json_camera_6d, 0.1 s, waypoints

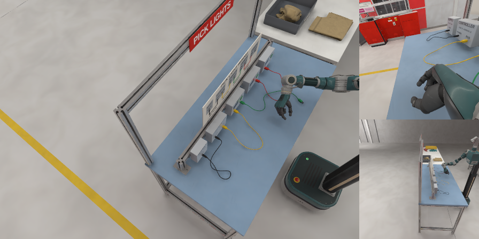R 674 -21 1469, 44 85 28, -85 50 -19, 16, tips 15 25 124, 15 69 126, 6 44 74, -10 40 66, -21 39 60. Base. Camera 2252, -9 -50 -86
{"arm": {"position": [0.674, -0.021, 1.469], "rotation": [0.303, 0.153, -0.941, -0.846, 0.497, -0.192], "gripper": 0.016, "thumb": [0.015, 0.025, 0.124], "index": [0.015, 0.069, 0.126], "middle": [0.006, 0.044, 0.074], "ring": [-0.010, 0.040, 0.066], "little": [-0.021, 0.039, 0.060]}, "base": [0.000, 0.000, 0.000]}

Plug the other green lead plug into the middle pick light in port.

{"arm": {"position": [0.674, -0.022, 1.469], "rotation": [0.289, 0.148, -0.946, -0.853, 0.488, -0.184], "gripper": 0.015, "thumb": [0.014, 0.026, 0.124], "index": [0.015, 0.068, 0.126], "middle": [0.006, 0.044, 0.074], "ring": [-0.010, 0.040, 0.066], "little": [-0.021, 0.039, 0.060]}, "base": [0.006, -0.020, 0.000]}
